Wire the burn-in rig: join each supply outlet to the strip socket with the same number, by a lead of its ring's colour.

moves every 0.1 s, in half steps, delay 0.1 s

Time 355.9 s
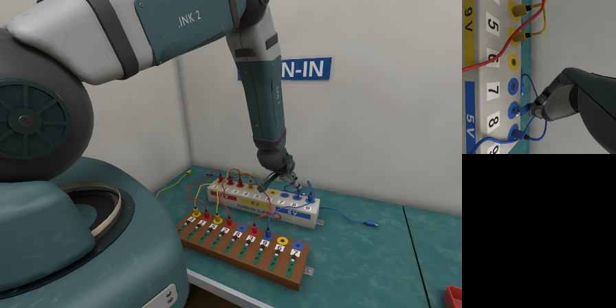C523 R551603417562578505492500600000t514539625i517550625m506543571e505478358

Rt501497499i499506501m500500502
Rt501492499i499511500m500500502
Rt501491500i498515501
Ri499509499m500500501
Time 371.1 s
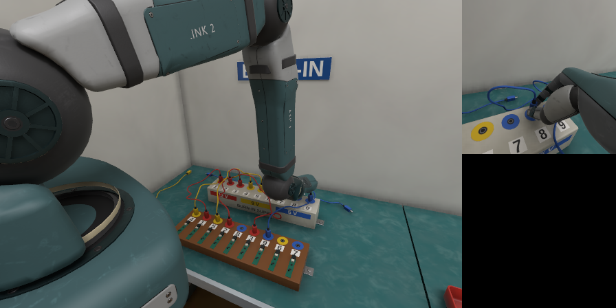C523 R550606410499580559594481528000t517537624i516559626m506545563e512485355

Rt501513496i502487496
Rt500504499i500496499
Rt500498500i500501500
R500502500t500496500i500503500
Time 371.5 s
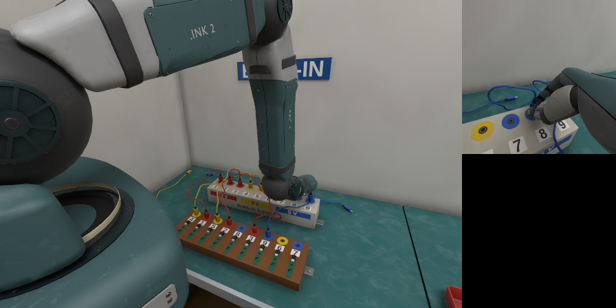C523 R550606410499580559594481528001t517537624i515560626m506545563e513485355

Rt500495500i500504500
hold
R500498500t500497500m500500502
Rt499498500m500498506
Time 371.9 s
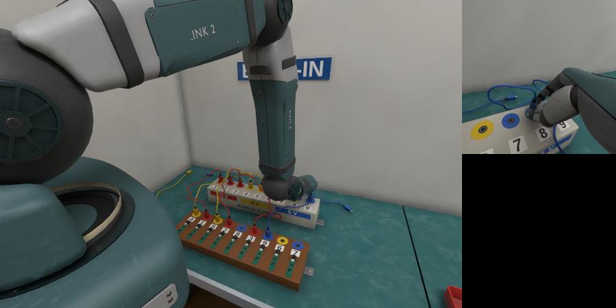C523 R550606410499581559594481528007t517532624i516564626m506545563e513485355

Ri500499500m500499504
Rt499499500m500499507
Rt499499500m500500506
R501496502493498501500m500500507
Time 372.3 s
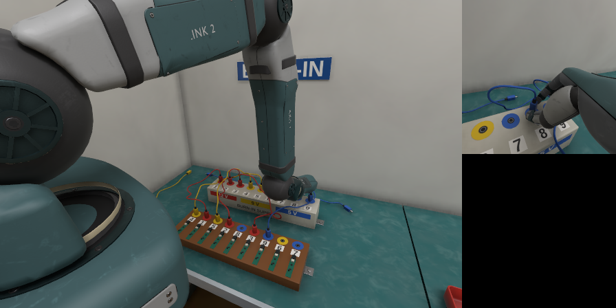C523 R550606410499581559594481528008t516531624i516564626m507543570e512485355

R501490504484494502500
R502486506478492504500m499501504
R503484508472488506500
R503482508471488508500
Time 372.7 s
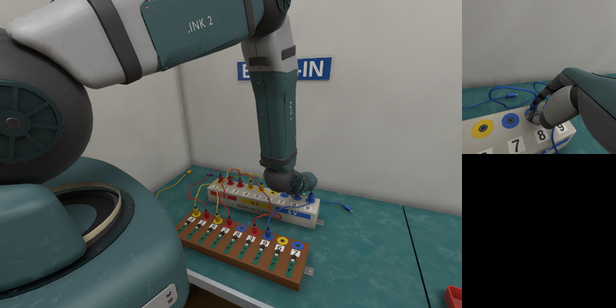C523 R550605411494587549593487534008t516530624i516563626m506543575e511479353

R502482506471486508500m500501501
R501486504476488506500
R502492503484492505500m500500499
R501496502m500500498
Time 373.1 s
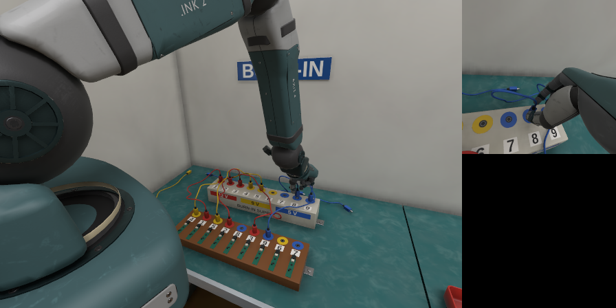C523 R550602411487594531590498543009t516530624i516563626m506544577e509473352

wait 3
Rm500499499
hold
R500502500
hold
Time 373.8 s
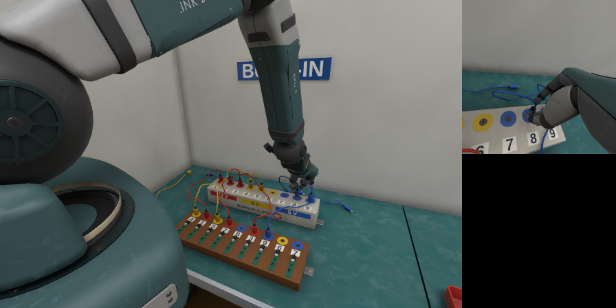C523 R550602411486595529590500544008t516530624i516563626m506544574e509473352

hold
hold
Rt499505500i500494500
hold
Rt500505500i501493500
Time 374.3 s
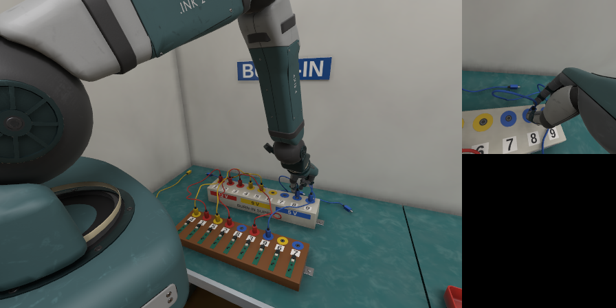C523 R550602411486595529590500544003t515533624i516559626m506543574e509473352

Rt500505500i501493500
Rt500504500
Rt500502499i500495498
Rt501506498i501492497m500500498
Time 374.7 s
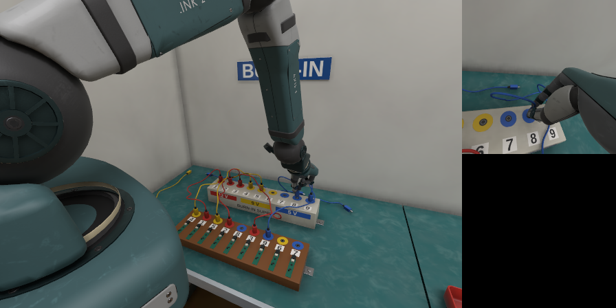C523 R550602411486595529590500544000t515536625i516554626m506543574e509473352

Rt501509498i502490497m500500497
Rt501510497i502490497m500500497
Rt501511497i502489497m500500497
Rt501512496i502488496m500500497
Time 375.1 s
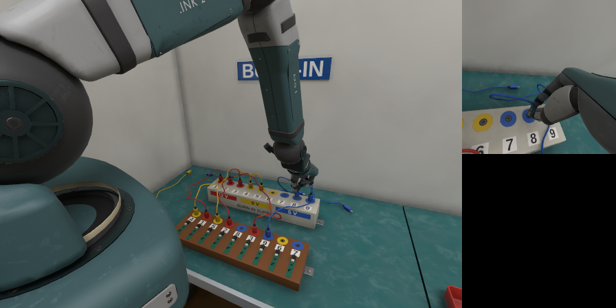C523 R550602411486595529590500544000t515536625i517553626m506543570e509473352

Rt501509498i501491497m500500497
Rt501511497i501489496m500500497
R502502499t501509497i501491497m500500497
R502504499t501512496i502489496m500500497
